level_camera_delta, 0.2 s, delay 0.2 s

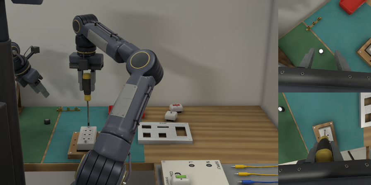R -181 521 1439, -1 100 0, 99 1 -14, 29. L -372 582 1552, 39 84 38, 70 0 -71, 50. Base. Camera 726, 0 35 94, 100 0 0

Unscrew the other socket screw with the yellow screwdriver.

R500493500501504499471 L500500500 B500500500
